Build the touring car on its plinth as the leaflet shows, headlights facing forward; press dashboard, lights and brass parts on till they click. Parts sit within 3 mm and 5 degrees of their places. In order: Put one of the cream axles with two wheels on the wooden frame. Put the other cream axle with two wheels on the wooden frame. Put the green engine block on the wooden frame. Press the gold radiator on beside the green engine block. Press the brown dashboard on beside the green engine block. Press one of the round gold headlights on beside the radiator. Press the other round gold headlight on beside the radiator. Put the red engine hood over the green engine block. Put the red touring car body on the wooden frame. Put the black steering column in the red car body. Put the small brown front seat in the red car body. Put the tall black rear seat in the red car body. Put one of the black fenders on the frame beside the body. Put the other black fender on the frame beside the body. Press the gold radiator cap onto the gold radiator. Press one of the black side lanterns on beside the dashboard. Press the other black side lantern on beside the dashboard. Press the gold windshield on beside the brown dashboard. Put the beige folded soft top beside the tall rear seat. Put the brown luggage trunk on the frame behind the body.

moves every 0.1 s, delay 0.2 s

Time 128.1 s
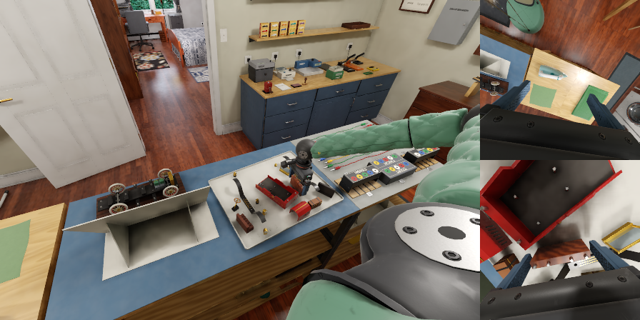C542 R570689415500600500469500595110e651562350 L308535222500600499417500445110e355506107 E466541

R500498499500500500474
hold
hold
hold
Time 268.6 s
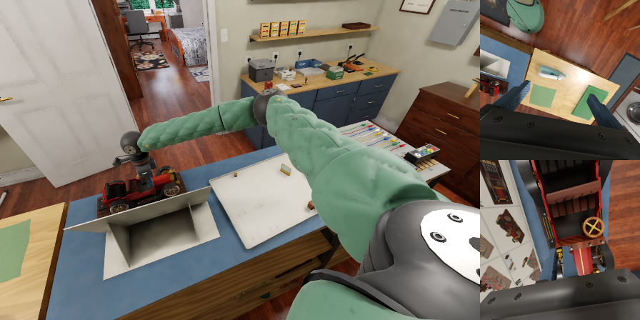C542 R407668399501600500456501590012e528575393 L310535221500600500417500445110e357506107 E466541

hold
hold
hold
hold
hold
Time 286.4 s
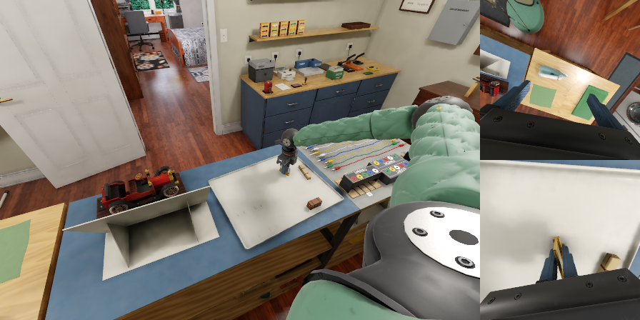C542 R560694443500600500572500569011e634569366 L308535222500600499417500445110e355507107 E466541

hold
R496489498
R488480496500501500500
R469474493500502500500e490494509
R452475488500503500500
R439478486500503500500
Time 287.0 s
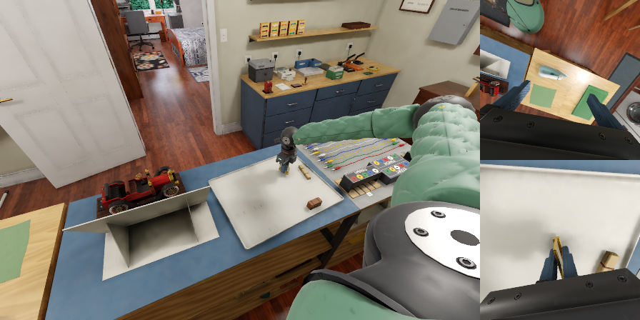C542 R558690442500600500573500569011e634568365 L308535222500600499417500445110e355507107 E466541

R436483484500503500500
R434484484500503500500
R433483484500504500500e461504524
R436484484500504500500e459502524
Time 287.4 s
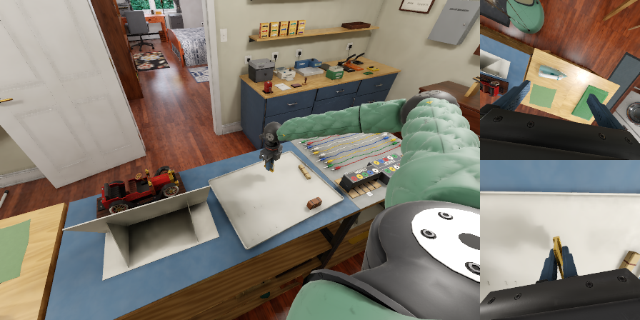C542 R535681437500600500576500566011e627568372 L308534222500600499417500445110e355507107 E466541

R436483484500503500500
R435484484500503500500
R433483484500504501500
R436484485500504501500e450503520
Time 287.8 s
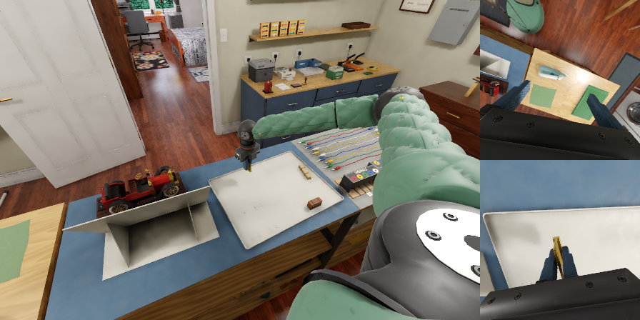C542 R508675431501600500579499561011e612568380 L308534222500600499417500445110e356507107 E466541

R434483484500504501500e444502520
R434484484500503500500e442502518
R435485484500503500500e443504515
R435484484500503500500e440504513
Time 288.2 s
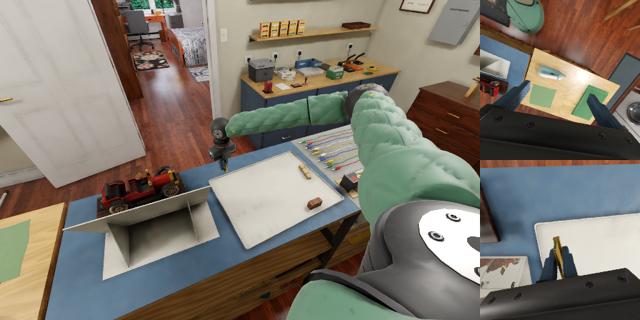C542 R479668424500600500582500557011e593570389 L309535221500600499417500445110e356507107 E466541

R435483484500504501500e438502511
R435483484500504501500
R437484485500504500500
R436486485500503500500
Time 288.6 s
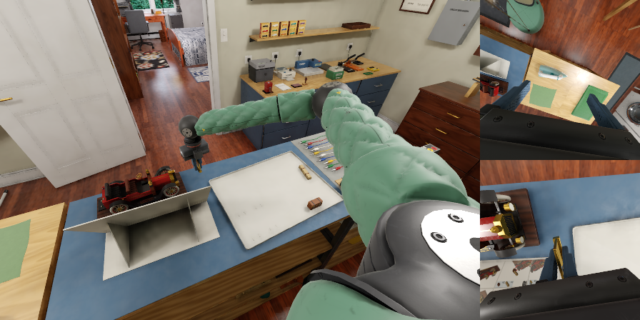C542 R451662418501600500585500553011e570570394 L309535221500600499417500445110e357506106 E466541

R435489484500503500500
R438493485501504501500
R442497486501503501500e437506493
R457506490500502501500e448508492
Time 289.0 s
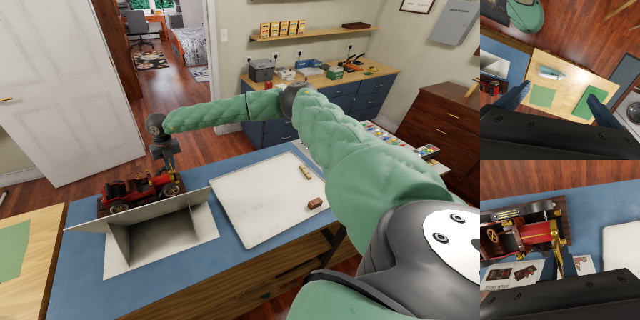C542 R424657412501600499588499548011e546571395 L309535221500600499417500445110e357506106 E466541

R471514492500502501500
R487520496
R498519499
R502511501
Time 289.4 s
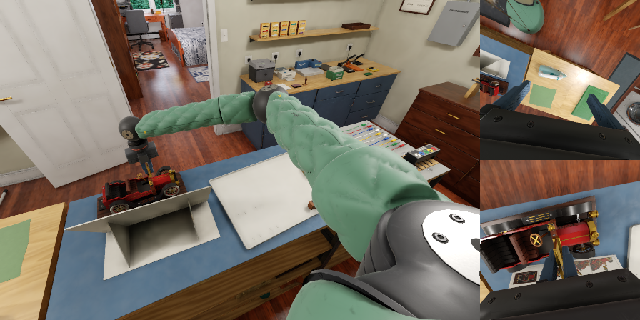C542 R404659407501600500589500545011e527573393 L310535221501600500417500445110e358506106 E466541

R502502500
hold
hold
hold
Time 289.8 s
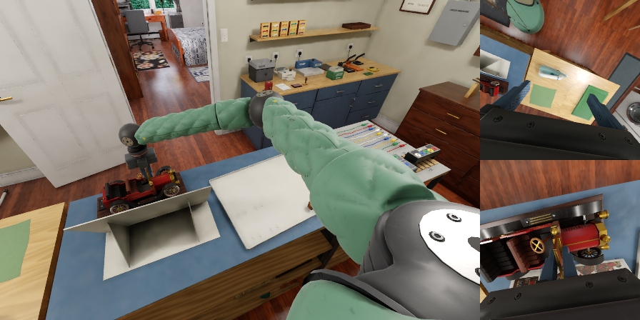C542 R403665407500600500590500544011e525576392 L310534221500600499417500445110e358506106 E466541

hold
hold
R503499501
hold
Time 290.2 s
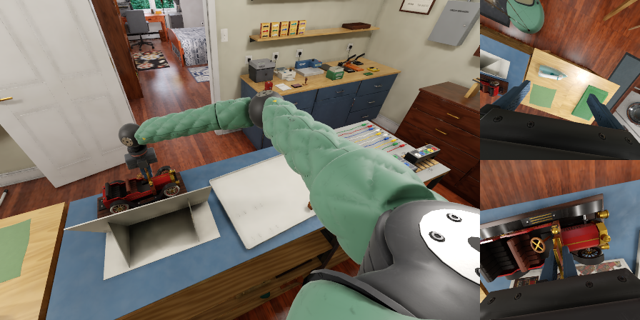C542 R403665407500600500590500544011e525576392 L310535221501600500417500445110e358506106 E466541

hold
hold
hold
R501499499
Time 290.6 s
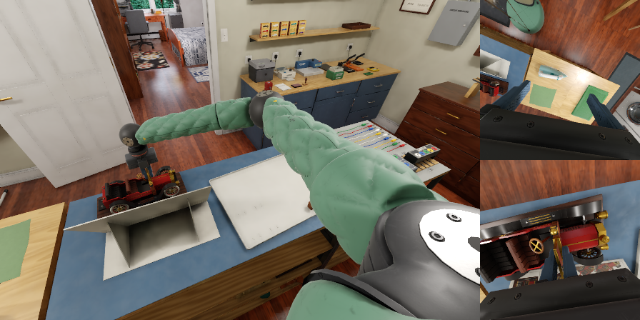C542 R403665407500600500590500544011e525576392 L310535221500600500417500445110e358506106 E466541

R501500499
R501502499
R501504500
R502505500
R502505500
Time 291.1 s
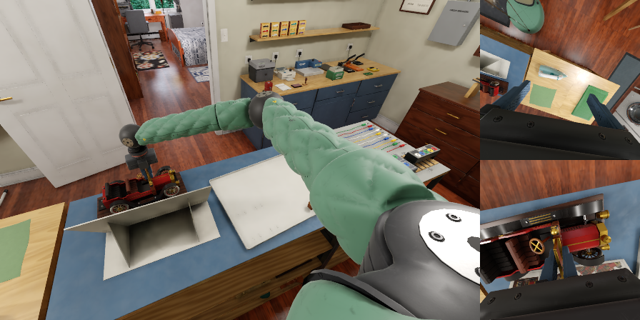C542 R403666407500600500590500544011e525577392 L310535221500600500417500445110e358506106 E466541

R501504499
R501504499
R501504500
R502506500
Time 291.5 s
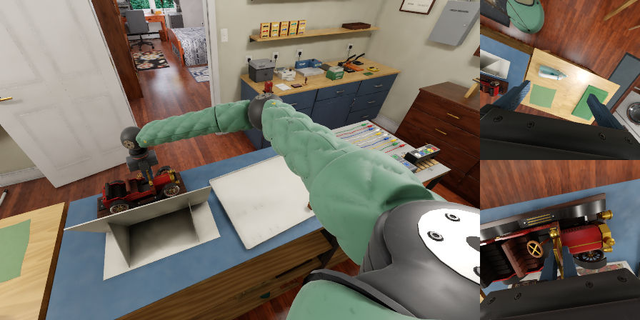C542 R403669407500600500590500544011e525578392 L310535221500600500417500445110e358506106 E466541

R502509500
R502511500500500499500
hold
hold
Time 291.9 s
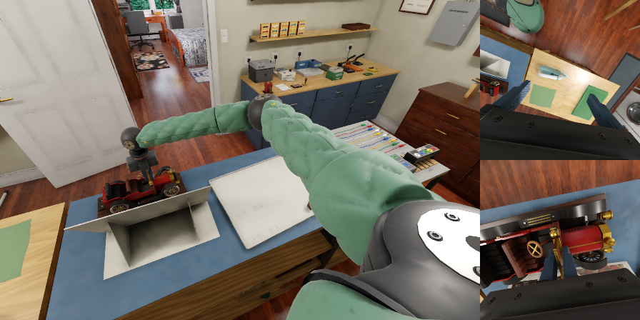C542 R402669408500600500590500544011e524579393 L309535222500600500417500445110e357506108 E466541

R502514499
R502516499
hold
hold
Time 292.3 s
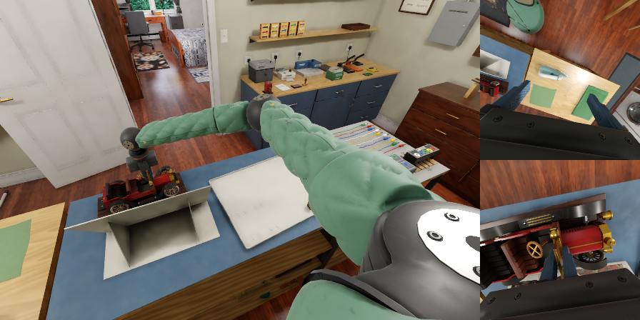C542 R402669408501600500590499544011e523579393 L309535222500600500417500445110e356507108 E466541

hold
R502507499
R502501499
R502498499
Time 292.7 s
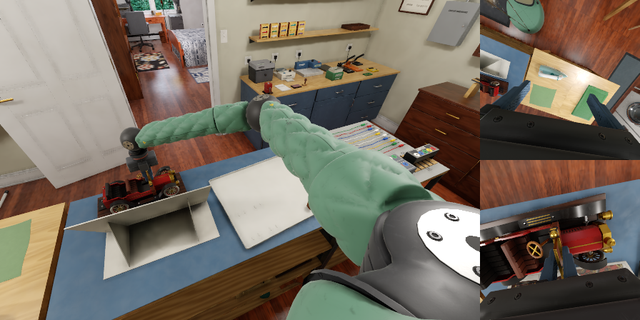C542 R402669409501600500590499545011e522579393 L309535223500600500417500445110e355507109 E466541

R502496499
hold
hold
hold
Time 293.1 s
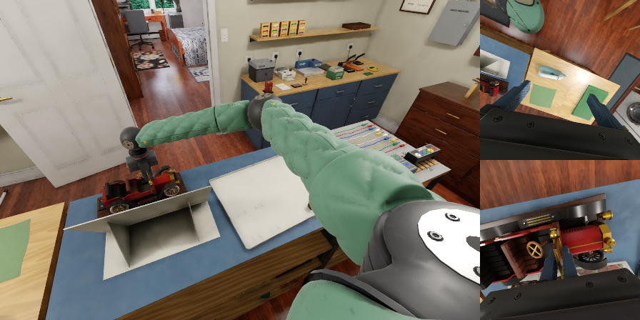C542 R403669407501600500590499544011e524578392 L309535222501600499417500445110e357506107 E466541

hold
R502497499500500500510
R502498499500500500506
hold
hold
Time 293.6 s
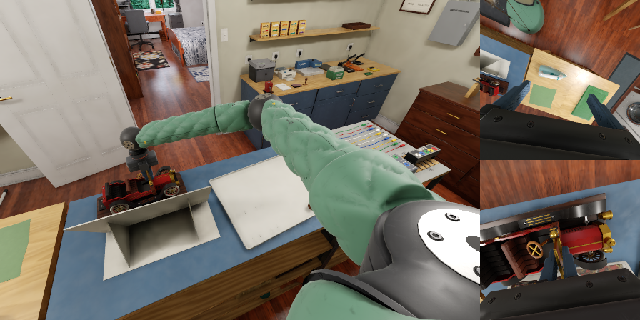C542 R403669407501600500590499544011e525578392 L310534221500600500417500445110e358506106 E466541

R501499500
hold
hold
hold
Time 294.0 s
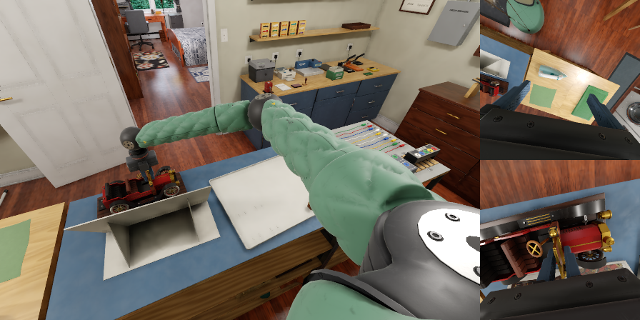C542 R403669407501600500590499544017e524578392 L310535221500600500417500445110e357506107 E466541

hold
hold
R502487500
R502475500
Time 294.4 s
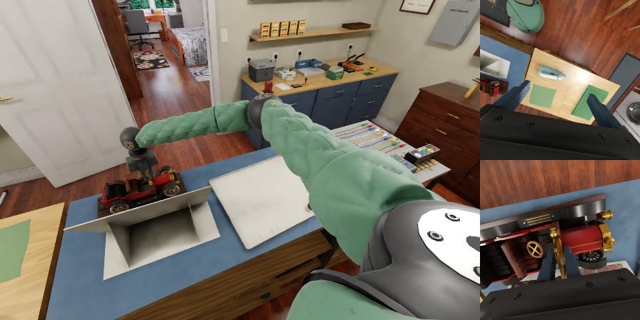C542 R403669407501600500590499544017e524578392 L310535221500600500417500445110e358506106 E466541

R502464500
R507463500499499500500
R522468504500496500500
R539479507500492500500
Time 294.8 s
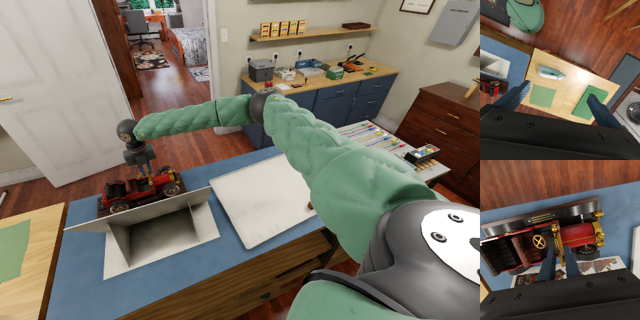C542 R403658407501600500589499545017e526574393 L310535221500600500417500445110e358506106 E466541

R554490510500489500500e542493506
R564497513499487500540e550494505
R567505513499486500540e551497502
R567510512500486500540
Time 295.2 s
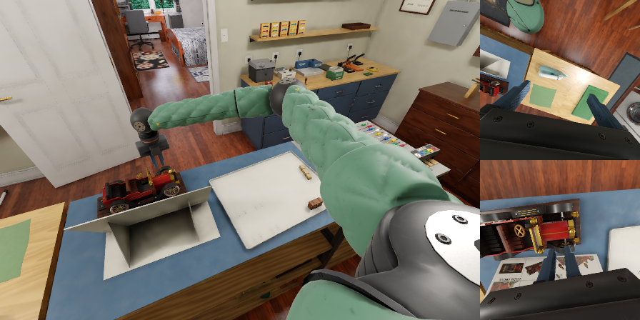C542 R421651411501600501583499556017e541568396 L310535222500600500417500445110e358506106 E466541

R565511511500486500540
R565513511500486500540
R567512512500486500540
R567511513500486500531
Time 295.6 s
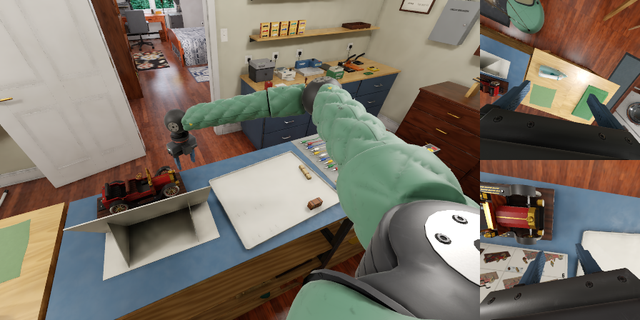C542 R447655415500600500570500572069e565567395 L309535221500600500417500445110e357506106 E466541

R566511513500486500500e545497489
R567512513500486499500
R567511512500486499500
R567511512499486500500
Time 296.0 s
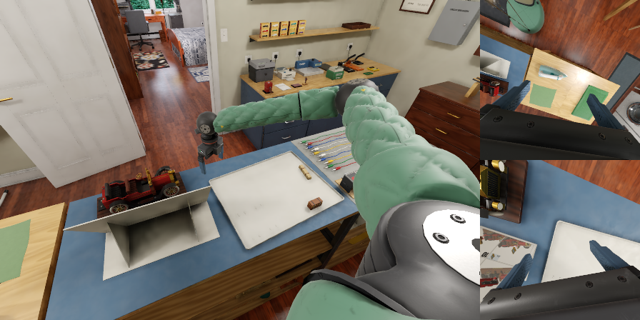C542 R475661421500600501554499584110e589567390 L309535221500600500417500445110e356507106 E466541

R565511512499487500500
R566512512500487500500e539498481
R567511513500486500500e538496480
R567511512500486500500e535496480
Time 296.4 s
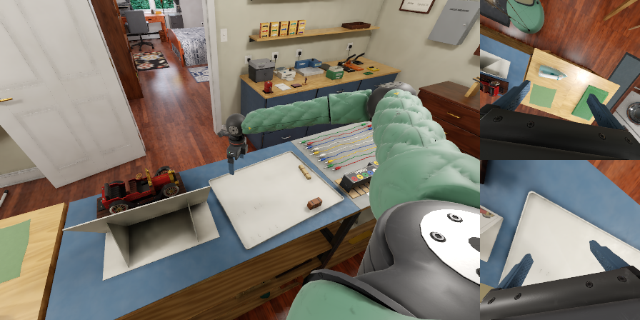C542 R502666426500600500536500593110e609566382 L309535221500600500417500445110e356507107 E466541

R565512512500486500500e532498480
R565511512500486500500e531498479
R565511512500486500500e529497479
R566512512500486500500e526496480
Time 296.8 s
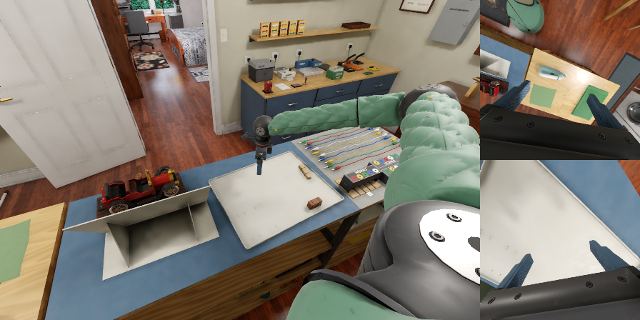C542 R529671431500600500515500599110e626564372 L308534222500600500417500445110e355507107 E466541

R566511512500486500500
R566511512500486500500
R563511512501487499500
R562512511501487499500
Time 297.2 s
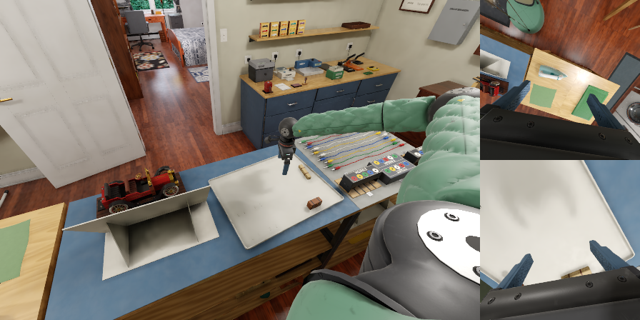C542 R557676437500600500495500600110e639562362 L308534222500600500417500445110e355507107 E466541

R553513510500489500500
R543514507500491500500
R527514505500494500500
R517513502500496500500
